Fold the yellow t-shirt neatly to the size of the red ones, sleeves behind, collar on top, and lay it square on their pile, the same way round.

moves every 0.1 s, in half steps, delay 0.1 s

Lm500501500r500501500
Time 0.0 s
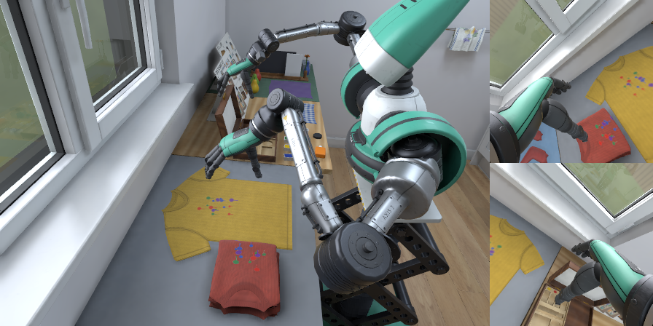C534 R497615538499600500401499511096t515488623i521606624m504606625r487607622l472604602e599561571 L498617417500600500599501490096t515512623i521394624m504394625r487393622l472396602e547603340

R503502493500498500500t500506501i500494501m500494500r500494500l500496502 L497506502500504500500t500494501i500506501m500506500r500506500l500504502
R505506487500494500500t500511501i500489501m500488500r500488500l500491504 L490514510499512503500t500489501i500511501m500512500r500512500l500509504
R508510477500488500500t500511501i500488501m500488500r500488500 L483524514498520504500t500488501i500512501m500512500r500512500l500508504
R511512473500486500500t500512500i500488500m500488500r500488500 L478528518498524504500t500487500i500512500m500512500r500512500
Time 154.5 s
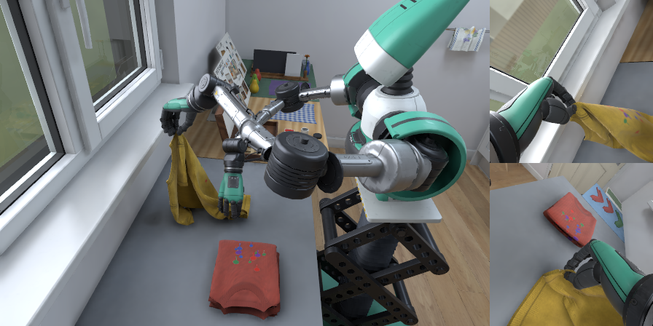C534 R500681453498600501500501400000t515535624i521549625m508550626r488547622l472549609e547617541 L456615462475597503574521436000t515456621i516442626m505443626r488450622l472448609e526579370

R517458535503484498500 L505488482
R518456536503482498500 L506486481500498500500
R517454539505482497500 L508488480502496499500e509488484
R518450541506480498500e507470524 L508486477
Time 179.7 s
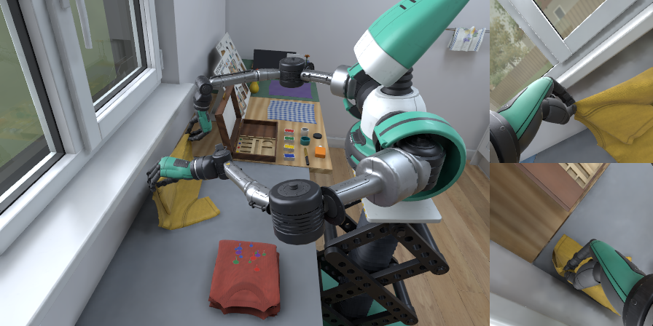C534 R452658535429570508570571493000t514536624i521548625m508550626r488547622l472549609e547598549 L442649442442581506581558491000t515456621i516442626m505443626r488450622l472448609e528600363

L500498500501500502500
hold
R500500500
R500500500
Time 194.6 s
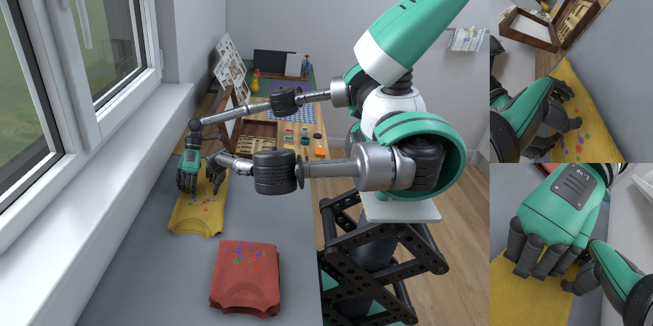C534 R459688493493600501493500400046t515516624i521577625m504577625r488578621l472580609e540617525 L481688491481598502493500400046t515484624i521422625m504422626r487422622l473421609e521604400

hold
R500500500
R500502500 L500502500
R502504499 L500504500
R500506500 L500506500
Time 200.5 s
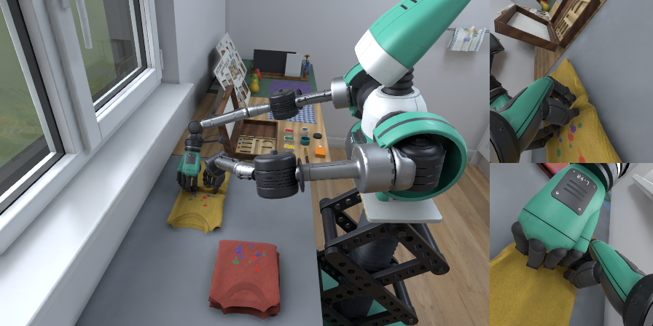C534 R459690493493600500493500400002t516535625i522552626m502552626r487548622l472549609e539617523 L480690491480598502493501400002t516465625i523447625m503448626r487451623l473451609e522607401

hold
hold
Rt504537482
hold
L503508498
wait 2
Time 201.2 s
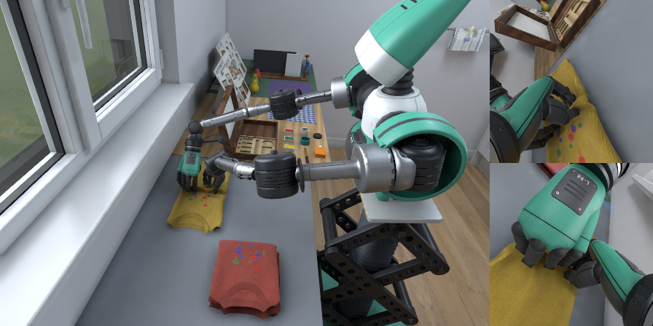C534 R459690493493600500493500400002t516535625i522553626m502552626r487548622l472549609e539617523 L480690491480598502493501400002t517465625i523447625m507448626r487451623l473451609e522607400

hold
R499498503 L502500499
R499490503 L502490499
R499480503m503488494 L502480499
R500472500 L502472499
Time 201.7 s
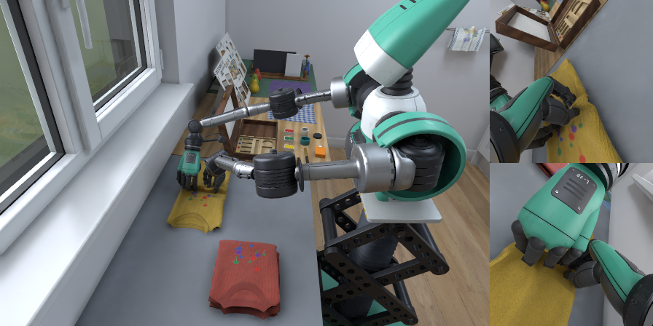C534 R459687493493600501493500400002t516536624i522553626m504552626r487548622l472549609e540617525 L480688491481598502493500400002t517464625i523447625m508448626r487451623l473451609e522605400

R500466500 L502466499
R502464499 L500464500
R500460500 L498460501
R500460500 L500460500499500498500
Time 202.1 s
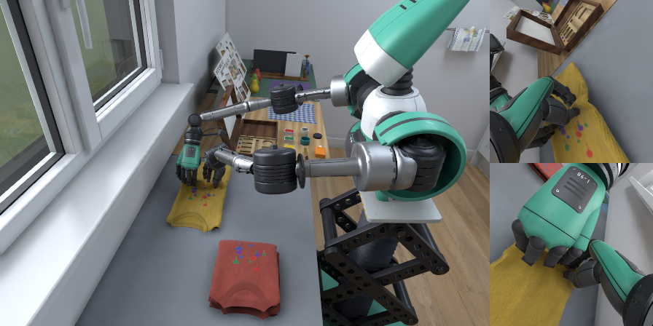C534 R459680493493600501493500400002t517536625i522553626m506552626r487548622l472549609e540614530 L480681491480598502493500400002t517464625i523447625m508448626r487451623l473451609e521601398

R500458500 L500458500e498468494
R500458500 L502458499
R500456500 L500456500
R500458500 L500458500
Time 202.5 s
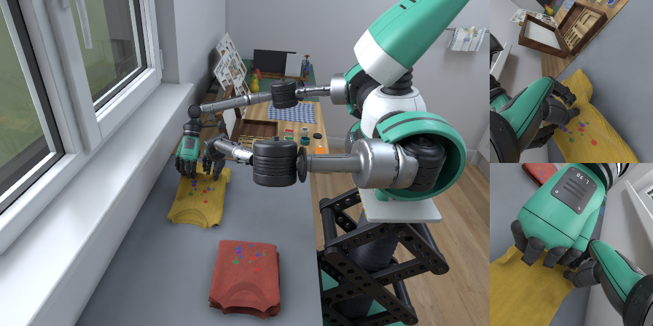C534 R459672493493600501493500400002t517536625i522553626m506552626r487548622l472549609e540610533 L480672491481598501493500400002t517464625i523447625m508448626r487451623l473451609e520595397

R500458500 L500458500
R500460500e499476513 L500458500
R500462500e500476510 L503460501499500498500
R500462500 L500462500
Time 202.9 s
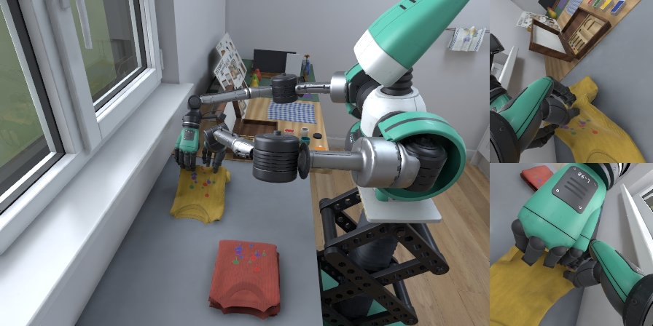C534 R459664493493600500493500400002t517536625i522553626m506552626r487548622l472549609e540606536 L480664491481598501493500400002t517464625i523447625m508448626r487451623l473451609e520591395

R500464500 L500464500
R500470500 L500470500e502478499
R502474499 L500472500
R500476500 L500478500
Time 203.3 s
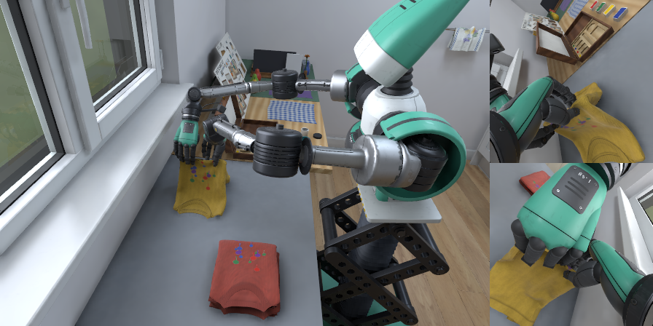C534 R459657493493600500493500400002t517536625i522553626m506552626r487548622l472549609e541604537 L480658491482598501493500400002t517464625i523447625m508448626r487451623l473451609e521587395

L502486499
hold
R502500499
L500500500
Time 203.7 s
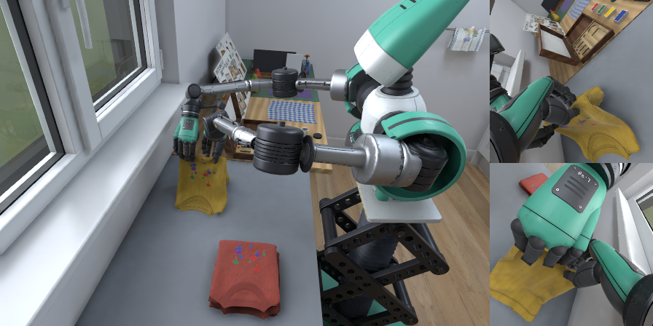C534 R459656493493600500493500400002t517536625i522553626m506552626r487548622l472549609e541603537 L480656491482598501493500400002t517464625i523447625m508448626r487451623l473451609e521586394

hold
hold
R500492500 L500492500
R500486500 L500486500
R500478500 L500478500
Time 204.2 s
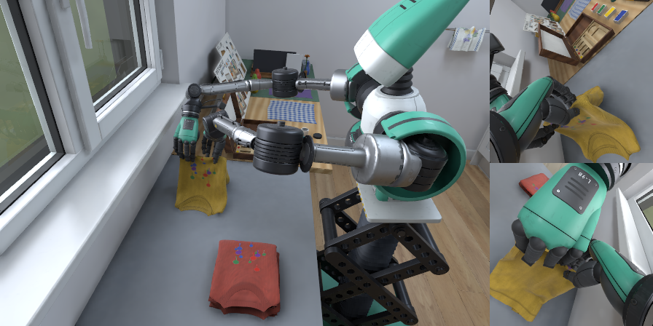C534 R459654493493600500493500400002t517536625i522553626m506552626r487548622l472549609e541602537 L480655491482598501493500400002t517464625i523447625m508448626r487451623l473451609e521585394

R502476499 L503476501
R502472499 L503472501
R500472500 L503470501
R500470500 L500470500
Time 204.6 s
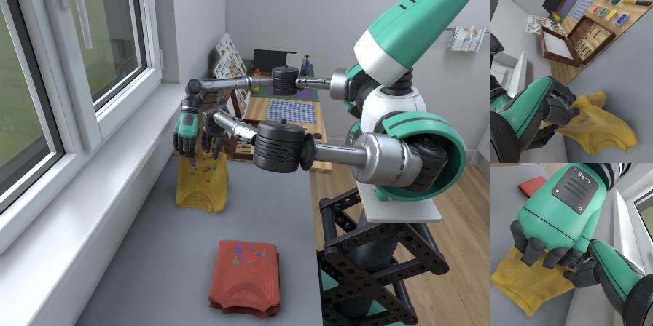C534 R459650493493600500493500400002t517536625i522553626m506552626r487548622l472549609e541600538 L480650491482598501493500400002t517464625i523447625m508448626r487451623l473451609e521583393

R500470500503502501500 L500468500
R500468500 L502468499
R502466499500500500500 L503466501e505478497
R502466499 L502466499
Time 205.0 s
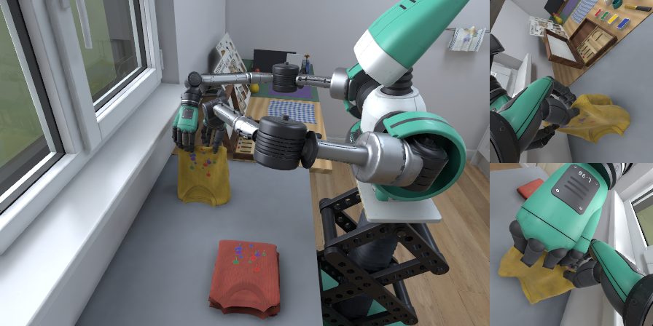C534 R459644493493600501492501400002t517536625i522553626m506552626r487548622l472549609e540598538 L480644491482598501493500400002t517464625i523447625m508448626r487451623l473451609e521580393

R502466499 L502466499
R500470500 L502468499
R500470500 L501470502
R500474500 L500472500501500502500
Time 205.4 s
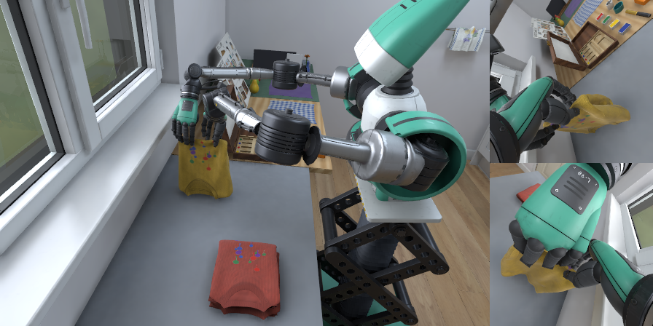C534 R459637492493600501493500400002t517536625i522553626m506552626r487548622l472549609e540595538 L481637491482598501493500400002t517464625i523447625m508448626r487451623l473451609e522577392

R502474499 L502474499
R502478499 L502478499
R502480499 L501482502
R500490500 L501490502
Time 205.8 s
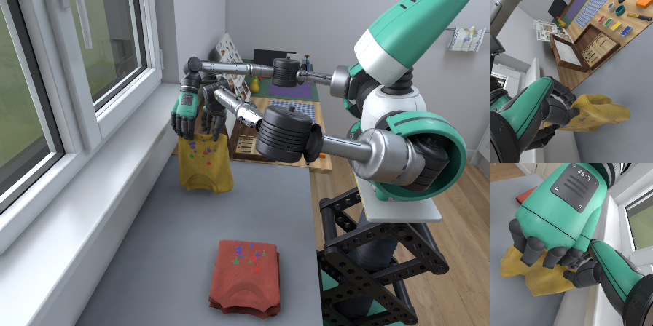C534 R460632492493600501493500400002t517536625i522553626m506552626r487548622l472549609e540593538 L481632491481598502493500400002t517464625i523447625m508448626r487451623l473451609e522575392

hold
R500500500
hold
hold
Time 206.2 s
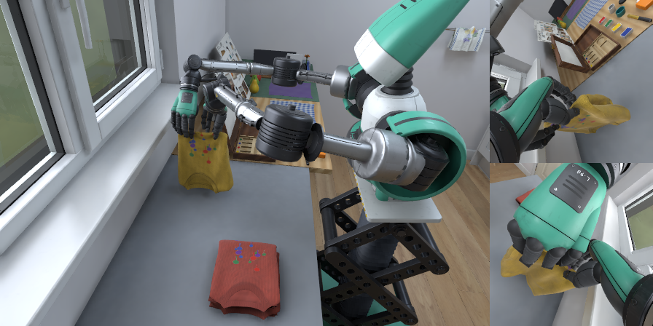C534 R460632492493600501493500400002t517536625i522553626m506552626r487548622l472549609e540593538 L481632491481598502493500400002t517464625i523447625m508448626r487451623l473451609e522575392

hold
hold
hold
hold
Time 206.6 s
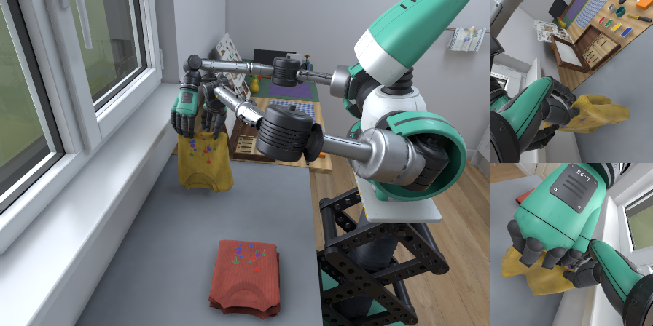C534 R460632492493600501493500400002t517536625i522553626m506552626r487548622l472549609e540593538 L481632491481598502493500400002t517464625i523447625m508448626r487451623l473451609e522575392

hold
hold
hold
hold
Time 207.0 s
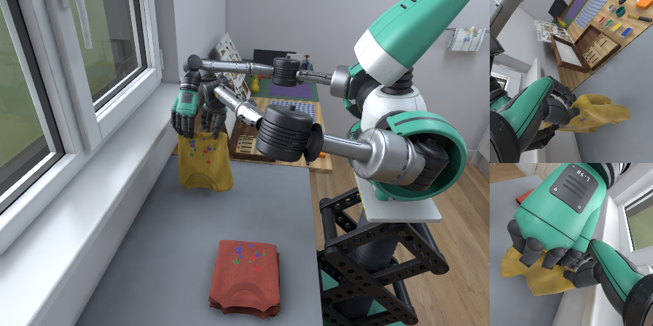C534 R460632492493600501493500400002t517536625i522553626m506552626r487548622l472549609e540593538 L481632491481598502493500400002t517464625i523447625m508448626r487451623l473451609e522575392

hold
hold
hold
R502498499 L501498497
R505494489498500501500e502494506 L505494489497500499500
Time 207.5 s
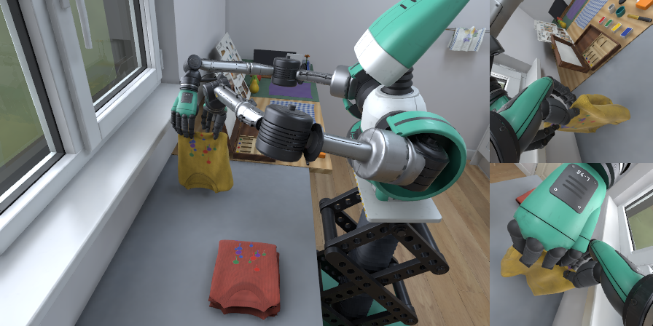C534 R460632492493600501493500400002t517536625i522553626m506552626r487548622l472549609e540593538 L481632491481598502493500400002t517464625i523447625m508448626r487451623l473451609e522575392

R508492480496502501500e503494508 L508490477496500501500e506484484
R511490470496502501500 L511488470496500501500e507478478
R513486466494500502500 L513488466496500501500
R515488463493498500500 L515490463494500499500
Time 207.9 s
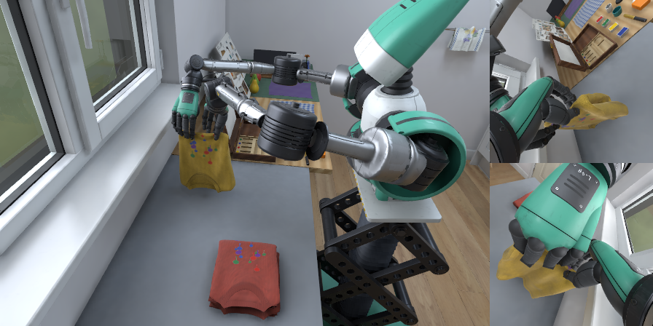C534 R461630487492600498492497400002t517536625i522553626m506552626r487548622l472549609e541592539 L483630486481598499493497400002t517464625i523447625m508448626r487451623l473451609e524572388

R516488460493500500500 L515488458493500500500
R517488454493500500500 L515486455493500500500
R519488453491500501500 L517486451493500500500
R521488449491500501500 L521488446492500498500
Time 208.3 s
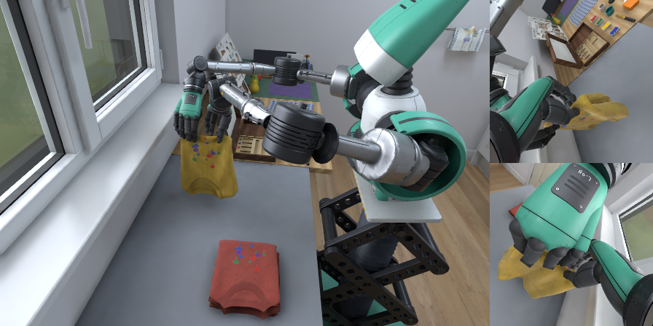C534 R465627478492599492493492401002t517536624i522553626m506553626r487548622l472549609e541593540 L486627476480598494493493401002t517465625i523447625m508448626r487451623l473451609e526569380

R521488446491500501500 L522488444493500500500e520480455
R522488441490500500500e499500498 L522490441491500501500e523480455
R524490437488500501500e499500498 L524488437490500500500e523484452
R527492433488500501500 L527492433489500498500e525488451
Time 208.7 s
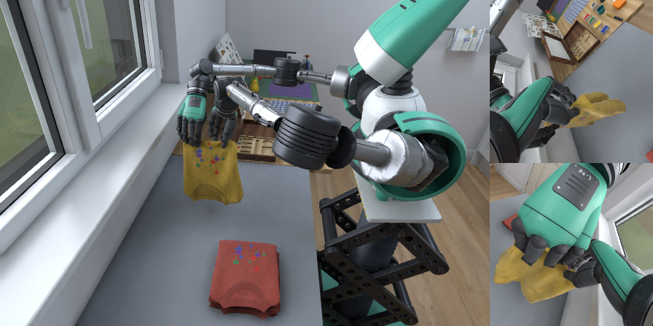C534 R470625464492598485493484402002t517536624i522553626m506553626r487548622l472549609e541594540 L491625462480597488493486401002t517465625i523447625m508448626r487451623l473451609e530566370

R527494430488500501500 L526492429490500500500e530488445
R531496425486500500500 L530496423488500501500
R534496418484500501500 L534494418486500500500
R539496412484500501500 L537496413486500500500
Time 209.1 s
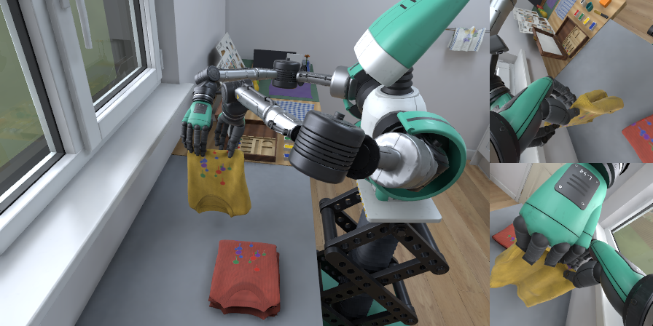C534 R476625448491596475493475404002t517536624i522554626m507553626r487548622l472549609e540596538 L497624446479596480493478403002t517465625i523447625m508448626r487451623l473451609e536564359

R543496407484500501500e493512483 L541496408486500500500e549500434
R545498403482498503500e491510480 L544496402486500500500e555504432
R544498399481498501500 L544496399486500500500e560514432
R543498397481500501500 L541498398484500499500e563522432
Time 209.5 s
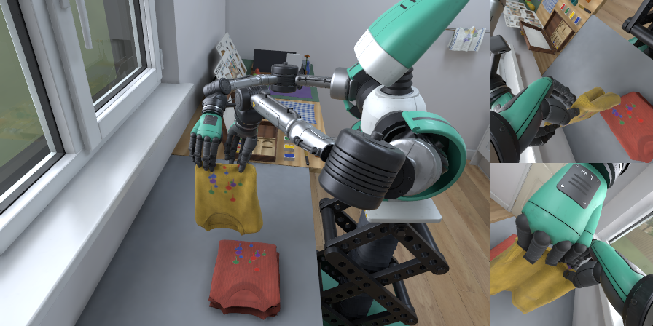C534 R484624430490593465494465407002t517537624i522554626m507553627r487548622l472549609e538599533 L505624428479594473493471405002t517465625i523447625m508448626r487452622l473451609e548566344

R539498398481500501500 L539498398483500500500e561528441
R534500401482500503500 L531498401483500500500e560532446
R527500406482500503500 L523498404484500501500e559536452
R519502409481500501500 L518500407486500500500
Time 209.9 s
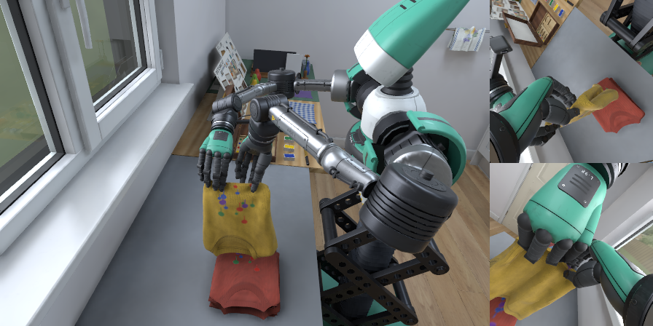C534 R491624406490588453494452412002t517537624i522554626m507553627r487548622l472549609e535601524 L512623405478590462494460409002t517465625i523447625m507448626r487452622l473451609e560573333

R513502410483500500500 L514500408486500500500
R509502408484500501500 L508502407486500497500
R509502408487500502500 L506500406487500499500i496518492
R508502409487502502500e499512428 L505502409488500501500
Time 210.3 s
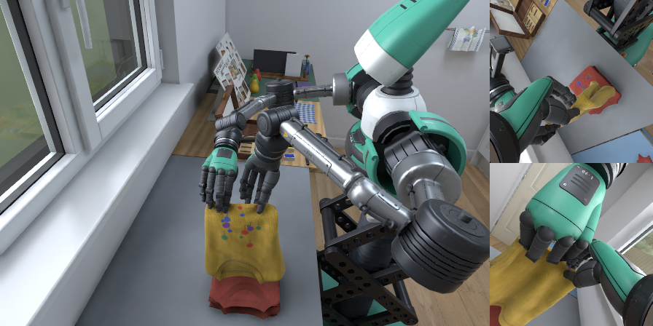C534 R493625387490582444495444418002t517537624i522554626m507553627r487548622l472549609e534606510 L514624386478587455493453412002t518465625i523447625m507448626r487452622l473451609e572583326

R507502415487502502500e498500431 L506502413488498501500
R505504423490500502500e502494436 L501502421490498500500
R504506432491500501500e504496439 L500502430490500500500
R501502446491500501500e508502448 L500502444
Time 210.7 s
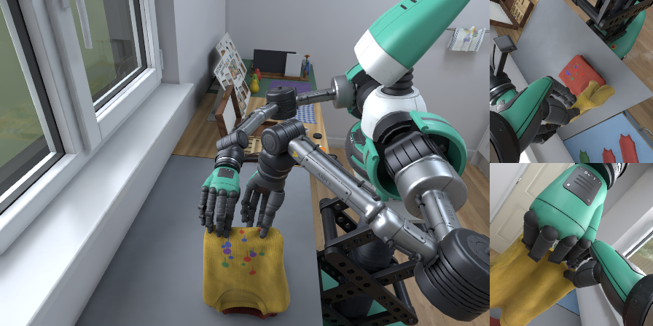C534 R493625373489579439495438421002t517537624i522554627m507553627r487548622l472549609e534606496 L514624372478584450494448415002t518465625i524447625m507448626r487452622l473451609e580592323

R501504456493500500500e509506457 L500504454493500500500
R499502467494500502500e508506465 L499502467r500501499
R501506473496502501500 L501504473496500501500
R500506478 L498504477496500501500
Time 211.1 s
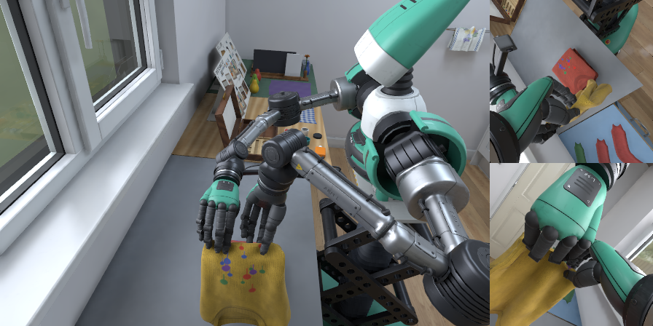C534 R493626365489576436495435424002t517537624i522554627m507553627r487548622l472549609e536607488 L514625364478582448494445416002t518465625i524447625m507448626r487452622l473451609e584595322

R500506478497500499500 L500506478496500501500
R499506481 L499506481
R499506484498500501500e508502480 L500506483
R500506486e506496484 L500506486498500501500
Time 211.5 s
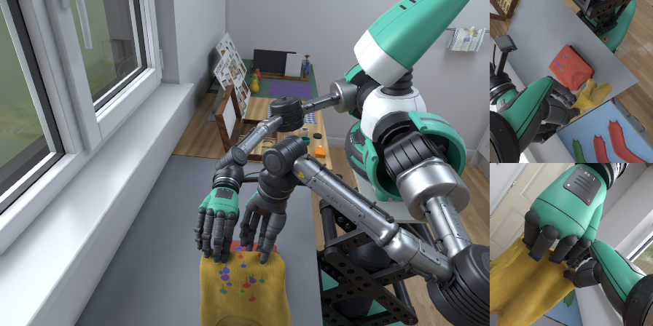C534 R493628361489575435495434425002t517537624i522554627m507553627r487548622l472549609e538609483 L514627359477581446494444417002t518465625i524447625m507448626r487452622l473451609e586597322

R499506488e504498485 L499508488
R502508489498500501500e504504488 L499508491497500499500
R500508493 L500506493
R501506494 L499506496
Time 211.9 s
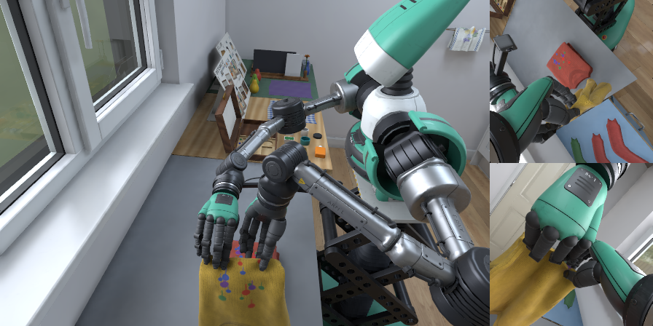C534 R493630359488575435495434425002t517537624i522554627m507553627r487548622l472549609e539609481 L514629357477581445494443418002t518465625i524447625m507448626r487452622l473451609e587598322

R499504496 L499506496
R501504497497500499500 L501506497
R500506500 L502504499
hold
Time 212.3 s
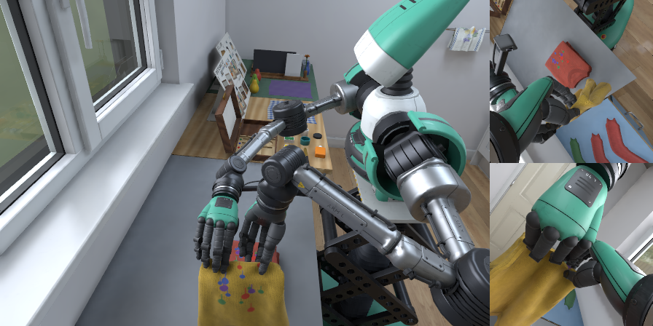C534 R493631358488574434495433426002t517537624i522554627m507553627r487548622l472549609e539610480 L514630356477581445494443418002t518465625i524447625m507448626r487452622l473451609e587599322

R500500500 L500500500
hold
hold
hold
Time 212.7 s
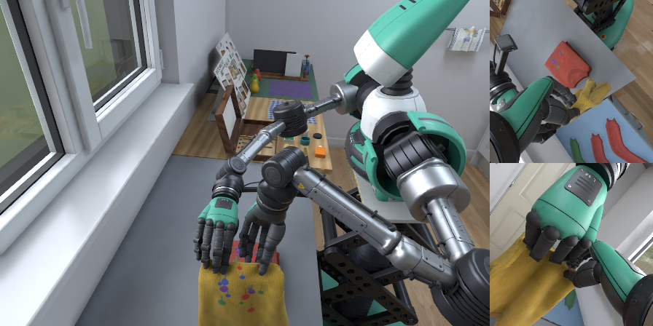C534 R493631358488574434495433426002t517537624i522554627m507553627r487548622l472549609e539611479 L514630356477581445494443418002t518465625i524447625m507448626r487452622l473451609e587599322

R498502501 L498504501
R498506501 L498508501
R498510501 L497512502498500501500
R498510501 L497514502
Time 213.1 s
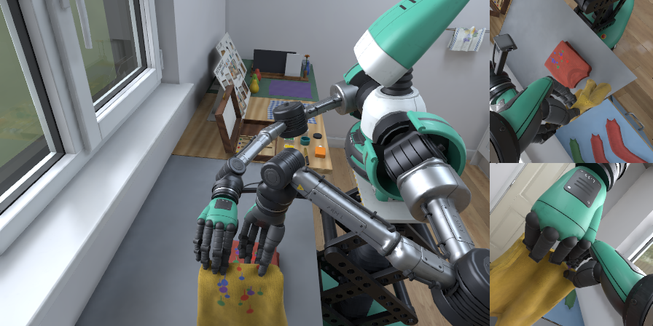C534 R492632358488574434495433426002t517537624i522554627m507553627r487548622l472549609e540611479 L513631357477580445494443418002t518465625i524447625m507448626r487452622l473451609e588599322

R497512502500502500500 L497514502
R497512502 L498514501
R498512504 L497516502
R498510504 L497516502498502501500
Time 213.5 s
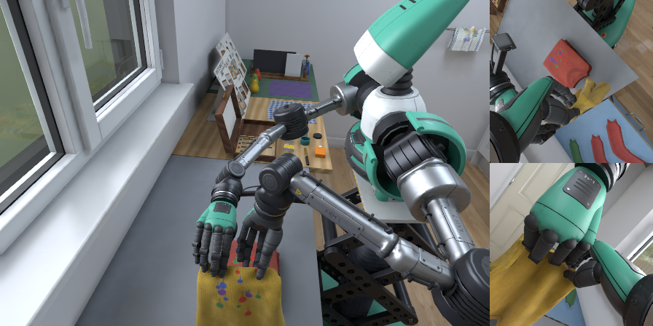C534 R492635358488574434494433426002t517537624i522554627m507553627r487548622l472549609e540613479 L513635357477580445494442419002t518465625i524447625m507448626r487452622l473451609e588599322

R498510504 L497514502
R498510504 L498514504
R499510503500502500500 L499514506
R498510504 L501512504
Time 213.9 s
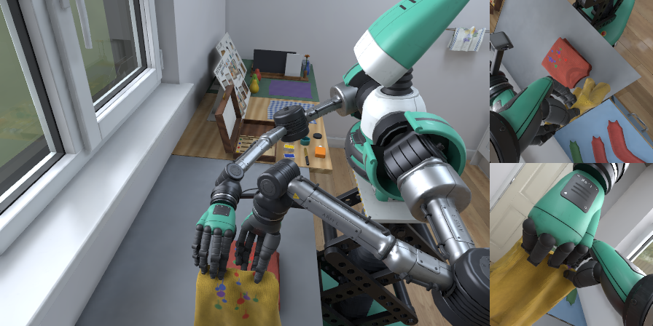C534 R491637359487574434494433426002t517537624i522554627m507553627r487548622l472549609e541615479 L512638357476580444494442419002t518465625i524447625m507448626r487452622l473451609e587598322

R500510507 L501510504
R500508510 L500508507498502501500
R503506515 L501508516
R503504522 L503506522497500499500
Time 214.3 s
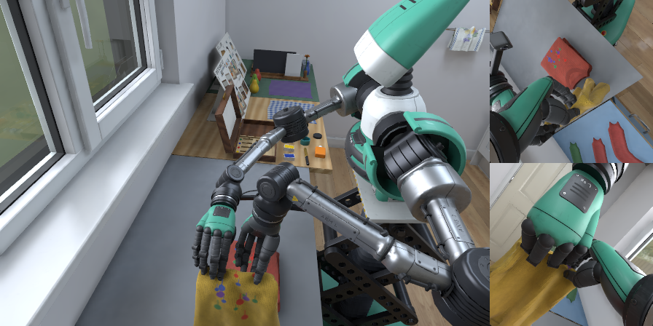C534 R491639361487574434494433426002t517537624i522554627m507553627r487548622l472549609e540616481 L512640359475579444494441420002t518465625i524447625m507448626r487452622l473451609e587598322

R503504529 L503504529497500499500
R505504535 L505504535
R506506540 L504504541497500499500
R505506543e488498550 L505504543
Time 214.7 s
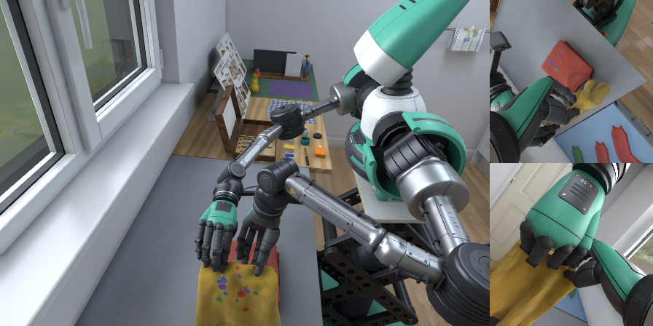C534 R492640368487574434494433426002t517537624i522554627m507553627r487548622l472549609e538617490 L513641366476578443493440421002t518465625i524447625m507448626r487452622l473451609e583595323

R504506544e490496548 L505506543498500501500
R504506544e494502548 L506508544498500501500
R505510543e499510544 L505510543
R505512543e502514542 L505514543497500499500
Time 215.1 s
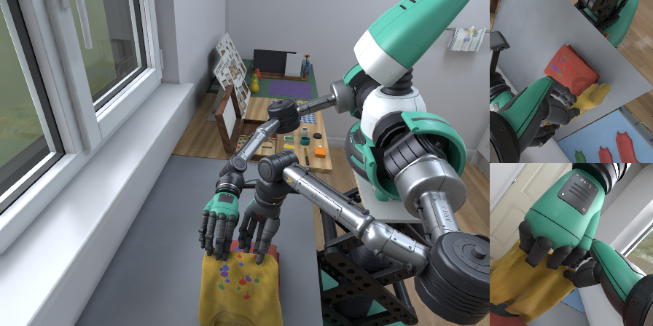C534 R493642377487574434494433426002t517537624i522554627m507553627r487548622l472549609e537618500 L514643375476577441494438422002t518465625i524447625m507448626r487452622l473451609e577591324

R506516544 L506518544
R505520545499500498500 L507520546498500501500
R506524547 L506522547498500501500
R505522545 L505524545
